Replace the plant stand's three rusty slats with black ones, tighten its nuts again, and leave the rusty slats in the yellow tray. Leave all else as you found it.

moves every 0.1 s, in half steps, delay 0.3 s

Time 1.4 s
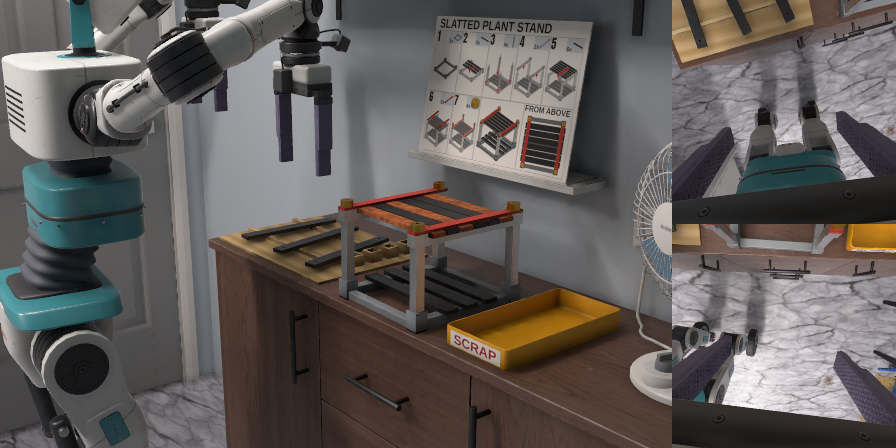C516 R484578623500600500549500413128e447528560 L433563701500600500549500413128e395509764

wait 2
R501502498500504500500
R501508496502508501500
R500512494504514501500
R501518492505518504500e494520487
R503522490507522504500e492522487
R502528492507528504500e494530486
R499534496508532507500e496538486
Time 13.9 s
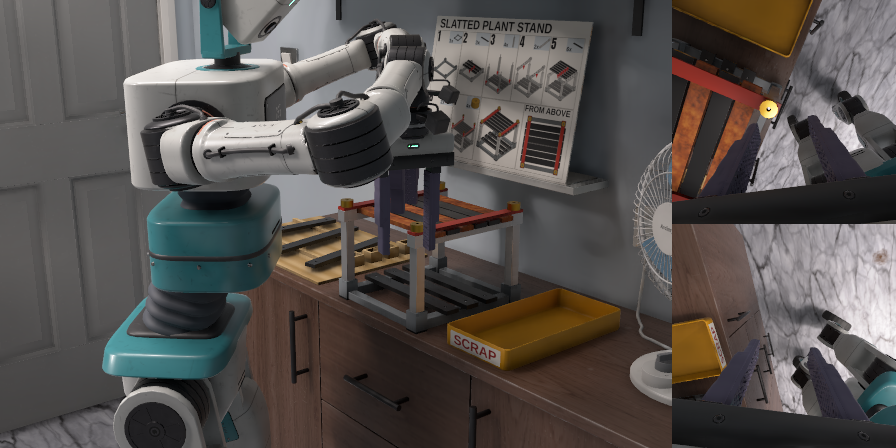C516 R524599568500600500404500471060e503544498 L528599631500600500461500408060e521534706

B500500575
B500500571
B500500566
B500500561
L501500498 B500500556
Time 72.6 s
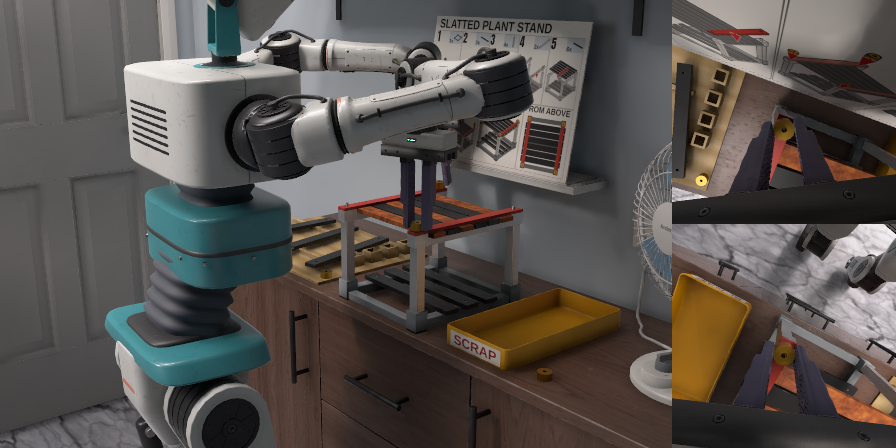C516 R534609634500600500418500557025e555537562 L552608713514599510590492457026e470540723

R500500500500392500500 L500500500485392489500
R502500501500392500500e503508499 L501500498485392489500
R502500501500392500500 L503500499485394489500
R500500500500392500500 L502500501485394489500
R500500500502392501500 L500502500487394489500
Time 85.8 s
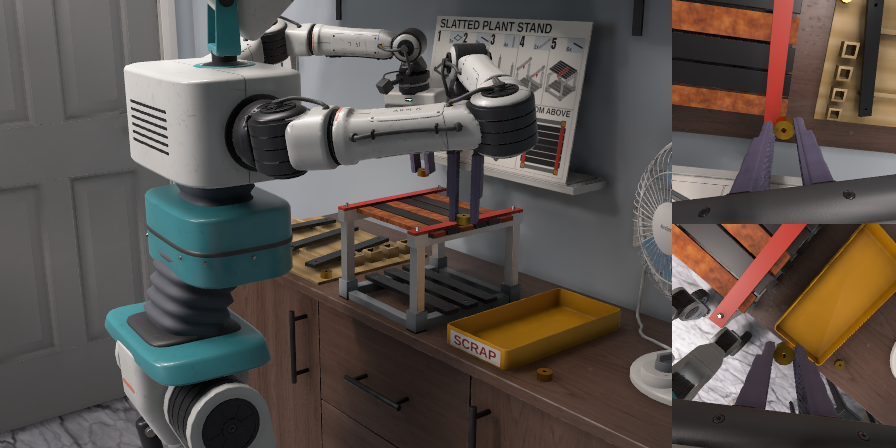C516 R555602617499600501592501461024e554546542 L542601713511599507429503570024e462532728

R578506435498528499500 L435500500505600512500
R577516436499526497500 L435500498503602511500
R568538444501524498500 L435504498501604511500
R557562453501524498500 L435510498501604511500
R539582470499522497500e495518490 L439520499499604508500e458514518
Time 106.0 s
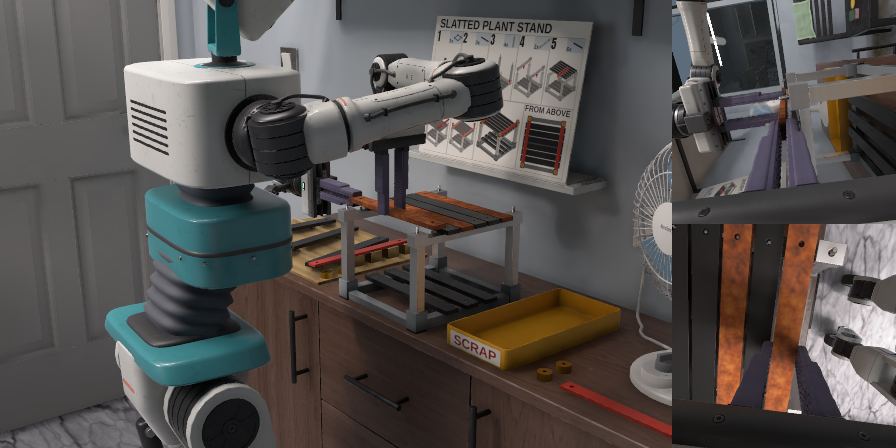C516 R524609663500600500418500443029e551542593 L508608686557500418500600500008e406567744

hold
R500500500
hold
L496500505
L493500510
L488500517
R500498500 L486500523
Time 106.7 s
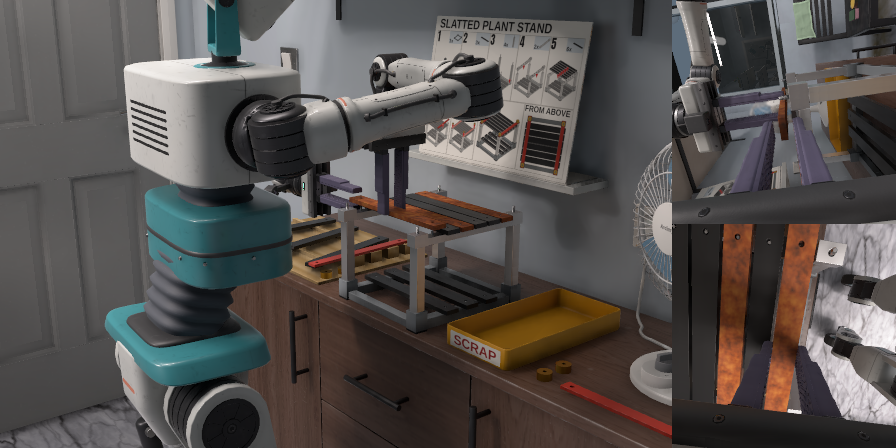C516 R524609663500600500418500443029e551542593 L508608686557500418500600500024e406567744

R500490500 L488500519
R503478499500498500500 L492500512
R516472490500486500500 L501502509
R532474479500472500500 L515504513
R553486466500458500500 L531508520
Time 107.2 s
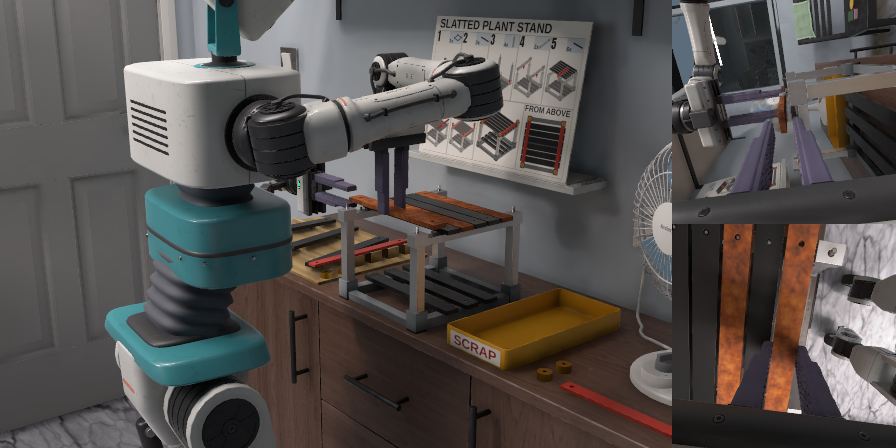C516 R524609663500600500418500443029e551542593 L505608691557500418500600500024e404567744

R568496457498444499500 L542512526e547508504
R577502451498436499500 L547514530
R579502450500436500500 L547512532
R577502451500436500500e510508442 L534510524
R577502451498434499500e506504447 L521506513
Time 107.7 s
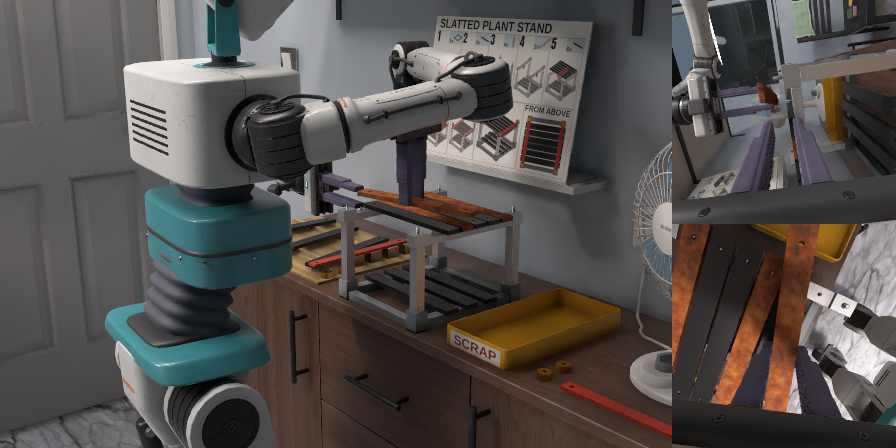C516 R535604656500600500440500420029e554541584 L511610696557500418500600500024e410568744

R577500451498434499500 L509502505
R577502451500436500500
R577502451501436498500
R577500451501436498500
R566500456500442500500
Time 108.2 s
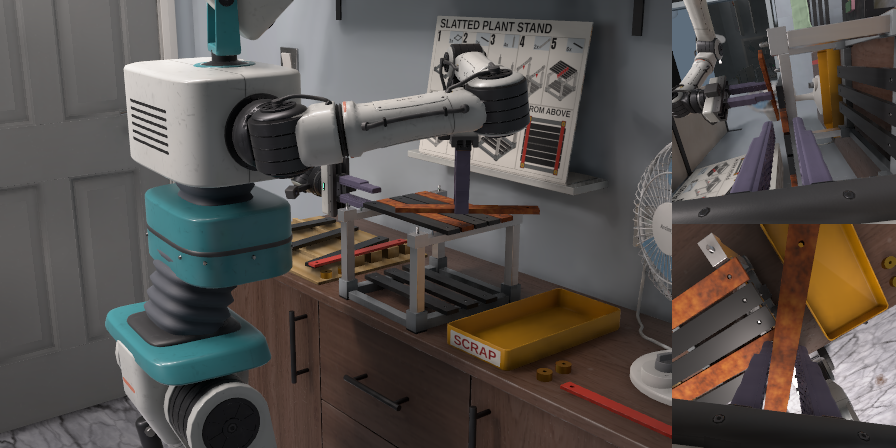C516 R555604644499600500492500400029e557544568 L518612701557500418500600500024e419570744

R555502465498452499500
R540500475499466497500
R524500485501480498500
R510500495501490498500
hold
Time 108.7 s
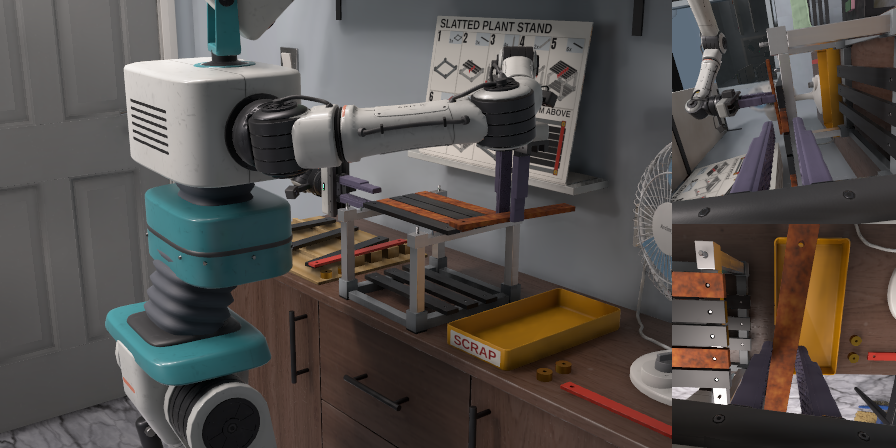C516 R576605630499600500551500414029e557547559 L519612701557500418500600500024e419570744

hold
R500498500
hold
hold
R500510500
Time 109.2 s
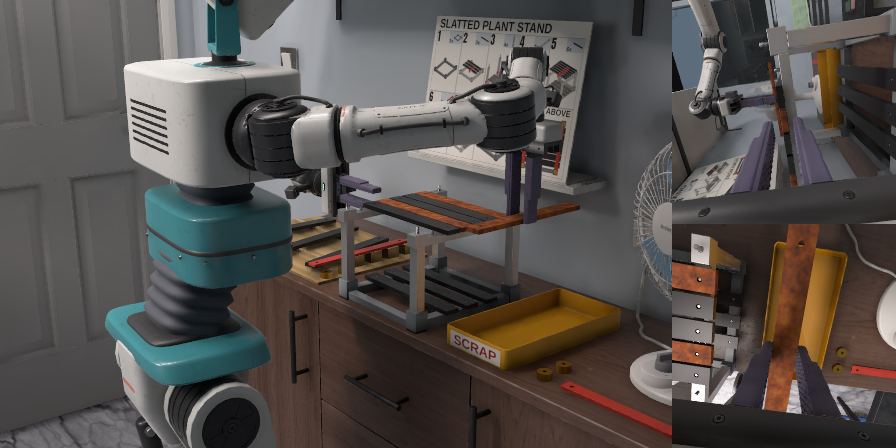C516 R579605629500600500559500419029e557547557 L519612701557500418500600500024e419570744

R500522500
R500544500
R501562498
R501582498
R500592500
R500598500e500534500
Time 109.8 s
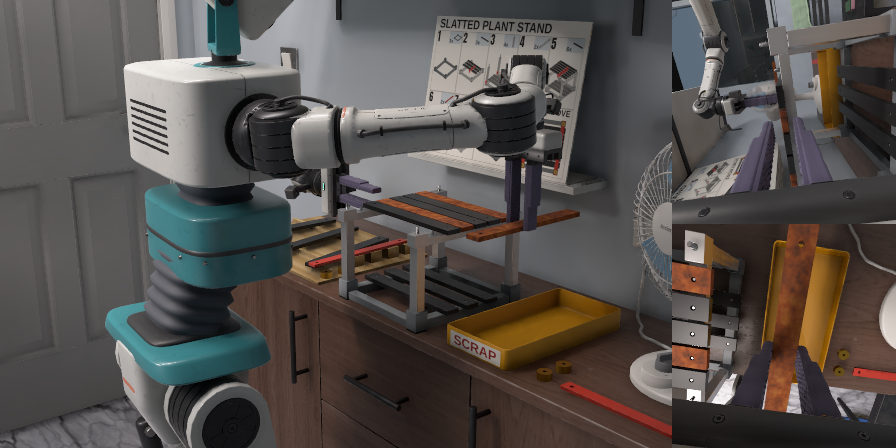C516 R579608629500600500559500419029e557549557 L519612701557500418500600500024e419570744

R500598500
R500596500
R500592500
R500576500
R500558500
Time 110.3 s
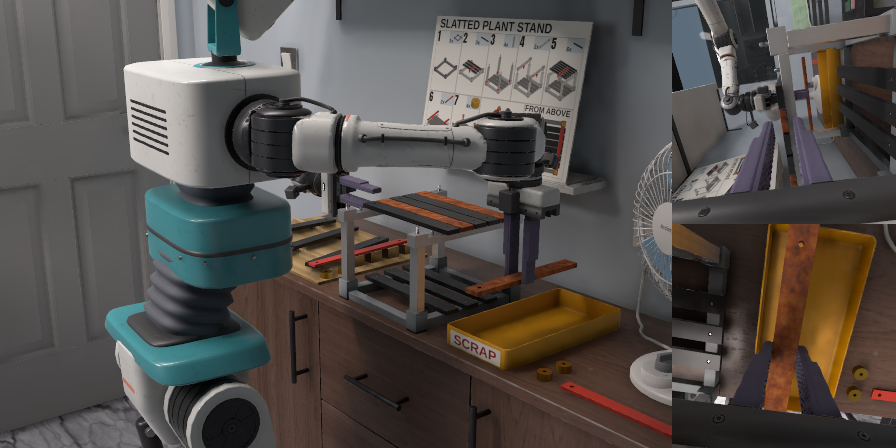C516 R579635628500600500559500419029e557559557 L519612701557500418500600500024e418571744

R500538500
R500522500
R500512500
R500510500500502500513
hold
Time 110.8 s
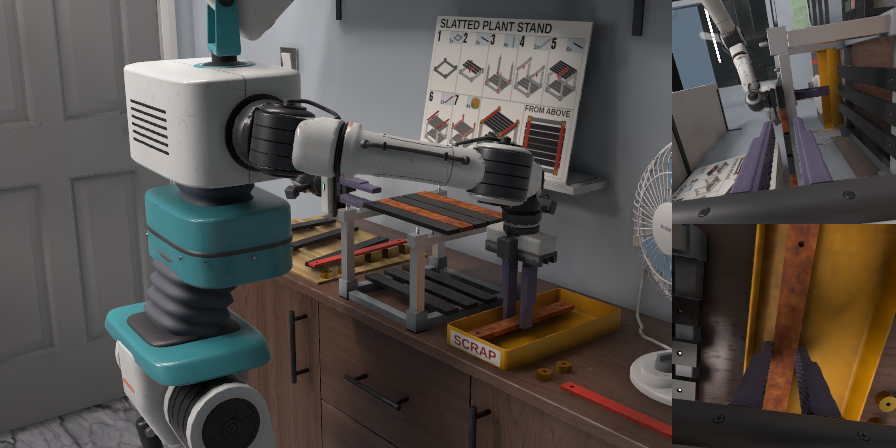C516 R579654628500600500559500419029e556568559 L519612701557500418500600500024e418570744

hold
hold
hold
hold
hold
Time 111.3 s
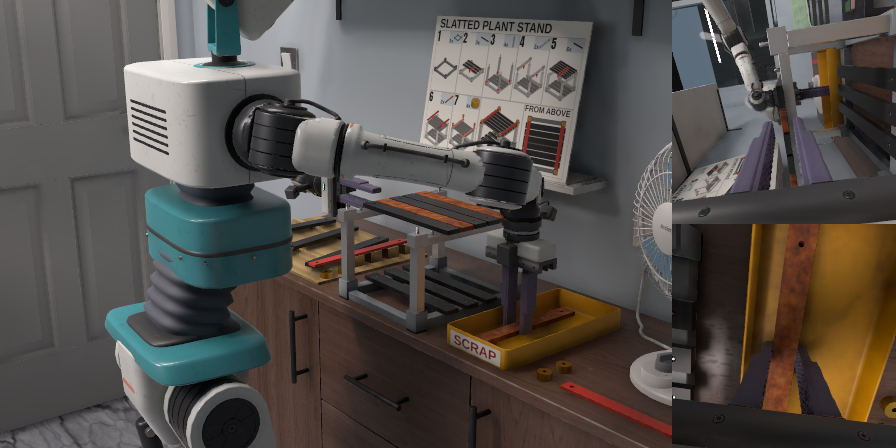C516 R579657628500600500559500419029e556569560 L519612701557500418500600500024e418570744

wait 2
L504500495
R500498500 L507500490
R500490500 L510500482
R500476500 L513500479
R500454500 L512500481
R500434500 L509500486500500500476
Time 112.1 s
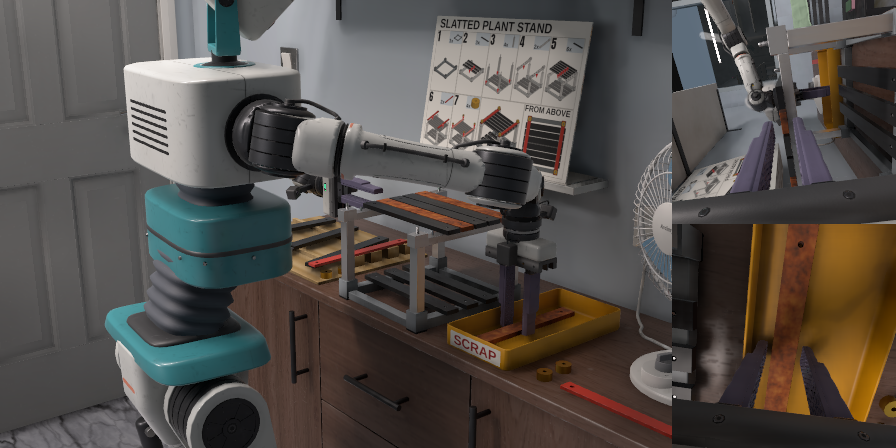C516 R579656628500600500559500419042e556569560 L520612700557500418500600500024e419571744

R500416500 L504500493
R499404502
R500400500
R500398500
R500398500
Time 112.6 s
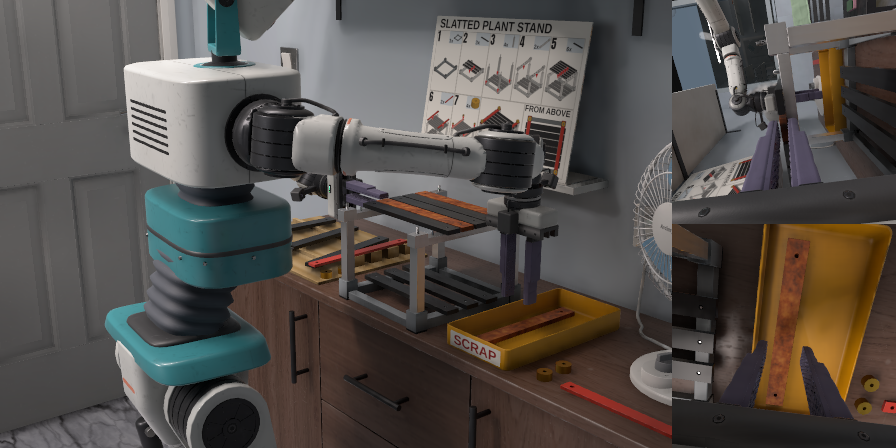C516 R579639628500600500559500419042e557563557 L522612696557500418500600500008e421571744

R497400501 L500498500
R491404510e498452512 L500492500
R481412521499508502500 L500484500
R468438536499532502500 L499482502
R455466549500556500500 L500482500
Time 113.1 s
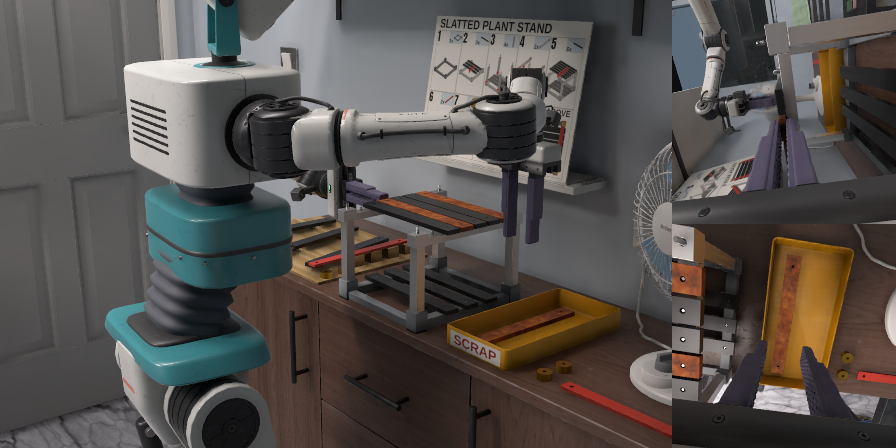C516 R579611629500600500559500419042e557551557 L522612696557500418500600500008e421571744

R445486560498566499500 L500488500
R438496568500568500500 L500496500
R437500572500570500500 L500500500498500499500
R438500570500570500500
R436500570502570501500
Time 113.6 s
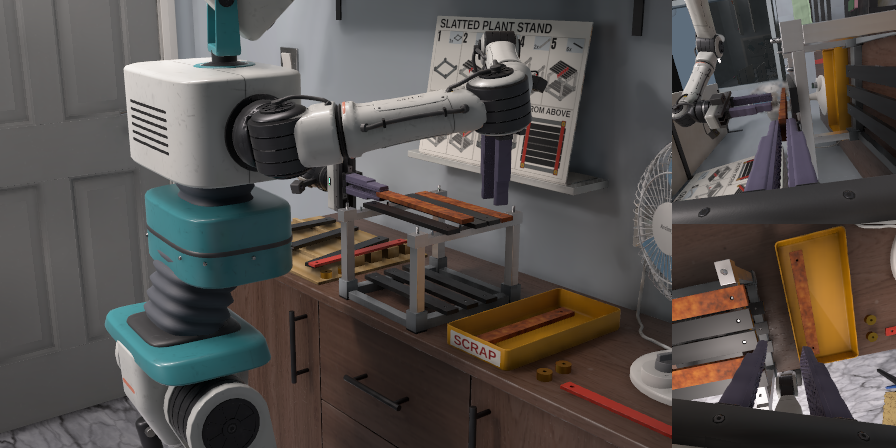C516 R567599641500600500520500402042e557543566 L522608696557500418500600500008e419569744

R435502572502570501500
R435502572500568500500e478484569
R438500568500568500500
R444498562502560501500
R454500552502550501500
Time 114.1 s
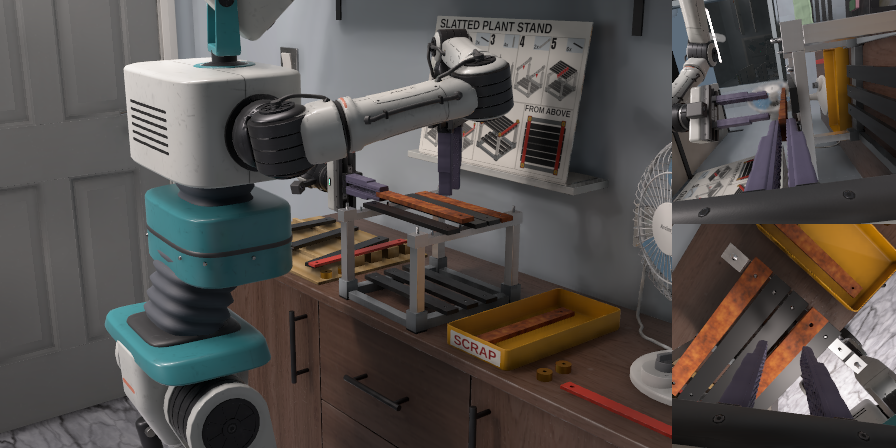C516 R549599661500600500455500411042e554541585 L522608696557500418500600500008e419570744

R468500536502536501500
R481500521502522501500
R491500510500510500500
hold
hold
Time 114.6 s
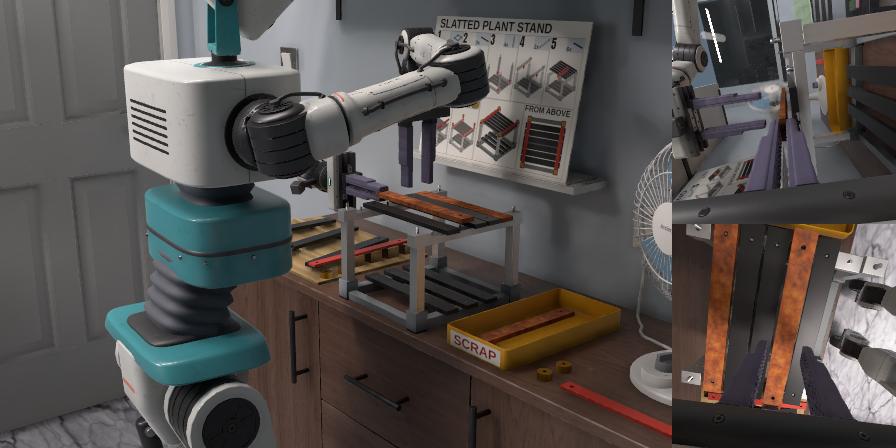C516 R537599675500600500420500441042e547538600 L522608696557500418500600500008e419570744

hold
R504510495
R507522492
R510534488
R511542487
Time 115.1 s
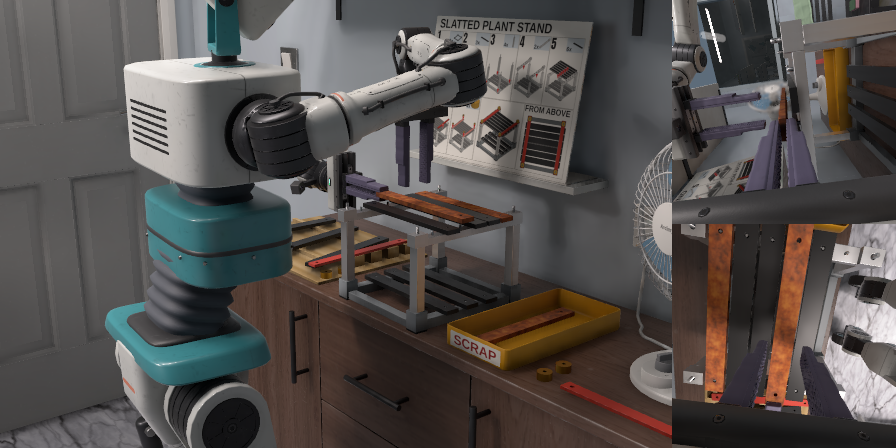C516 R536599675500600500418500443042e546538602 L522608696557500418500600500008e419570744

R507536492
R503526497502500501460
R501514498500500500460
R500504500500500500460
hold
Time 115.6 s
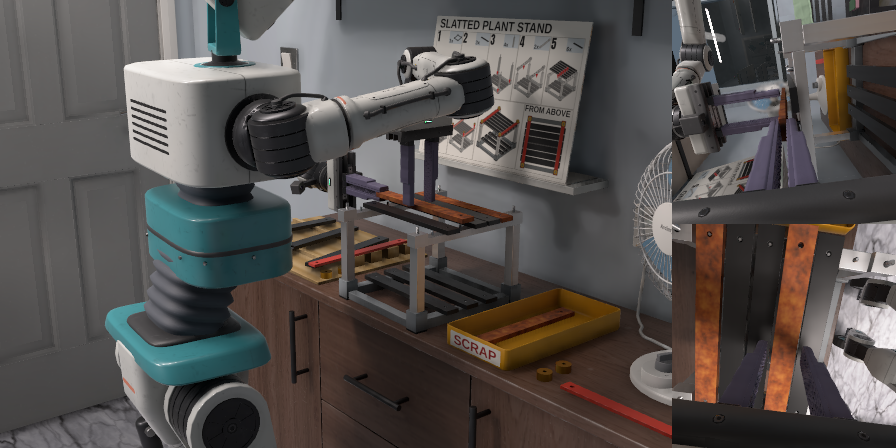C516 R538608673500600500418500443042e549542599 L522608696557500418500600500008e419570744

R500500500500500500490
R500500500500500500490
R498500499500500500490 L500500500500500500516
hold
hold
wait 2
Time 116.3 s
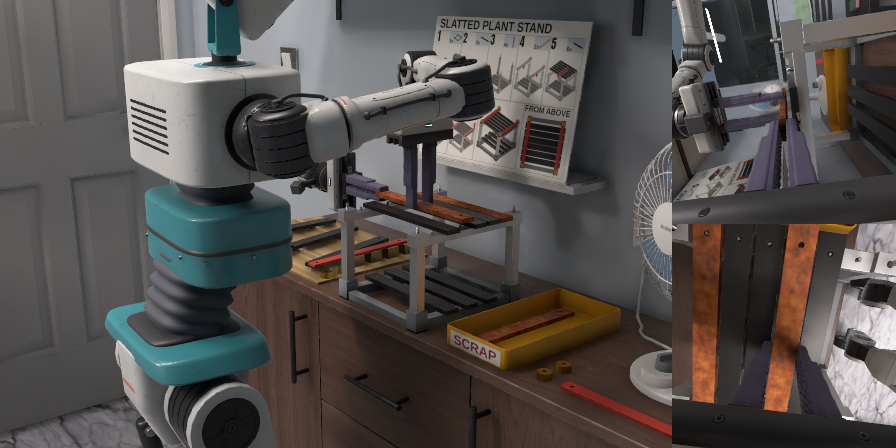C516 R538609673500600500418500443029e549543598 L522608696557500418500600500008e419570744

L496500505
L493500510
L488500517
R502496501 L485500520
R502488501 L486500519
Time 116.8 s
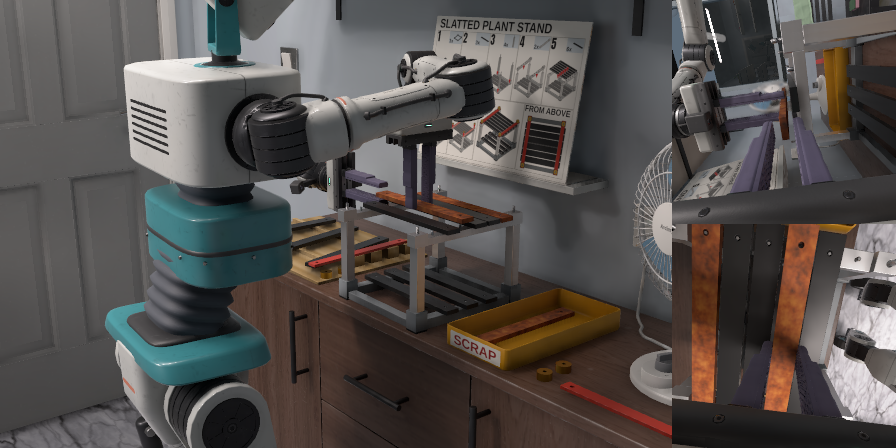C516 R538609673500600500418500443029e549543598 L522608697557500418500600500024e419570744

R501480498500498500500 L491500514
R511474487500486500500 L503502511
R525472474500474500500 L515504511
R541484456500458500500 L530504518
R552496443500442500500 L543508529
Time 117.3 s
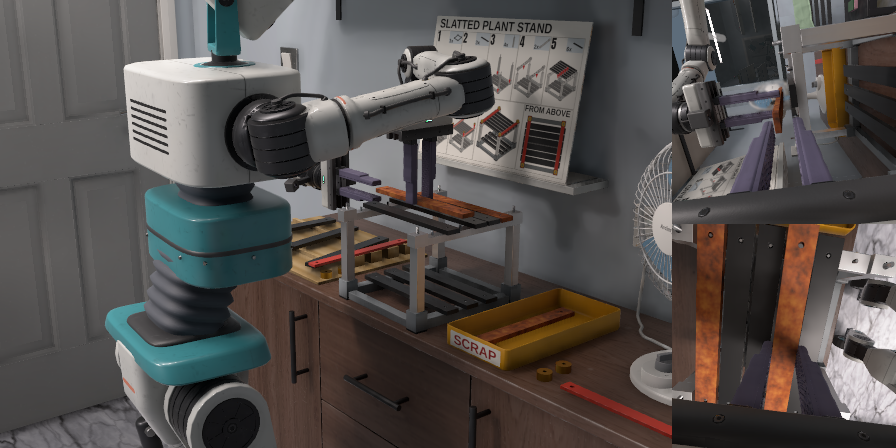C516 R538606672500600500419500441029e549542598 L519608701557500418500600500024e417569744

R556502436499436502500 L555510537e566512492
R558504437500436500500 L561510540e574514486
R557502439500436500500 L557510537e571518481
R557502439498436499500 L547510532
R558502437498436499500 L533508523
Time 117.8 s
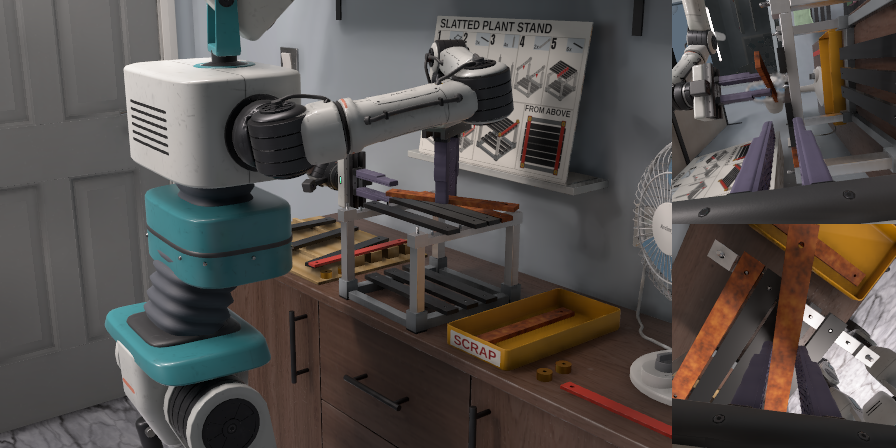C516 R551604658499600500456500410029e554542585 L529610709557500418500600500024e428572743

R558502437500436500500 L521504513
R556502436500436500500 L510502507
R556502438501436498500
R551500447501442498500
R542500455498452499500 L500500500
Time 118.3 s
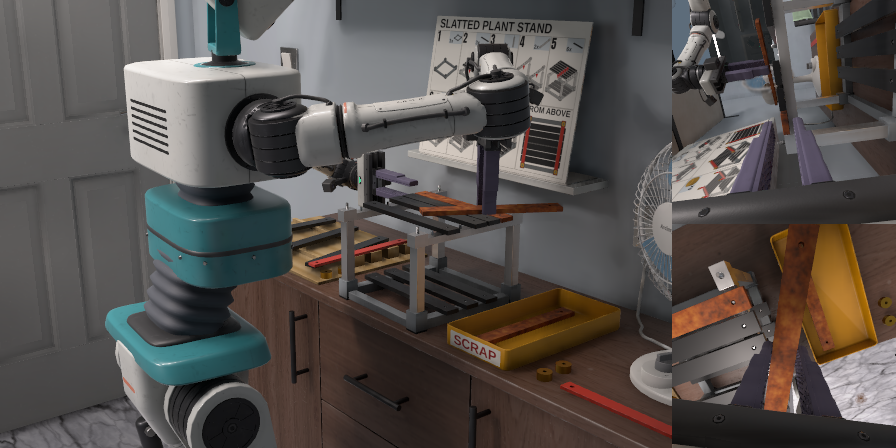C516 R568604641499600500516501401029e557545568 L539612715557500418500600500024e443576738

R529502469498466499500
R517502480498480499500
R507500492
R503498499500498500500
hold
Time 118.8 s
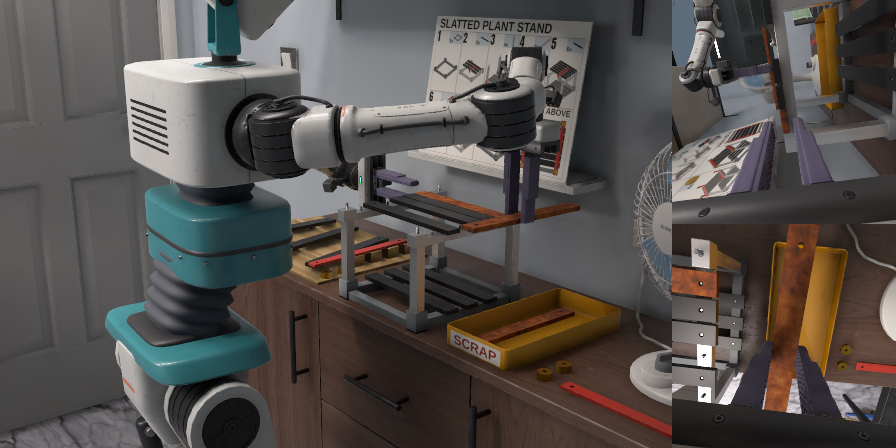C516 R579605629500600500557500418029e557547558 L539612715557500418500600500024e443576738

hold
R500510500
R500522500
R500540500e501510498
R500556500e500514494
R500576500
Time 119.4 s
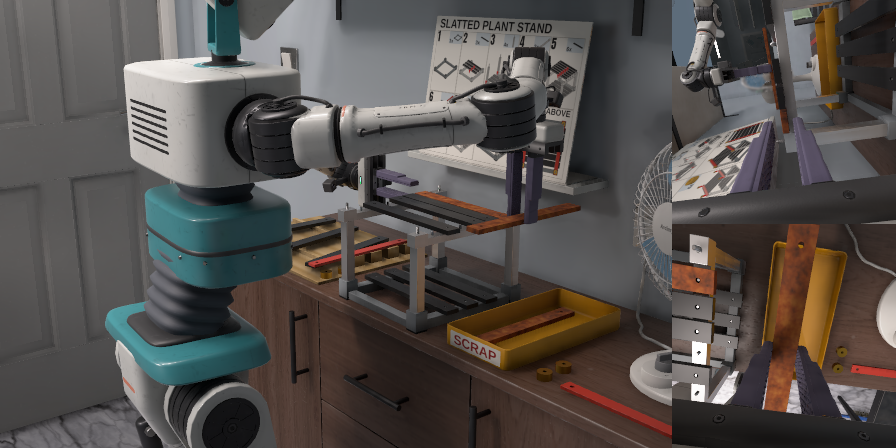C516 R580605628500600500559500419029e557547557 L539612715557500418500600500024e443576738

R500590500
R500594500
R500594500
R500592500
R500588500
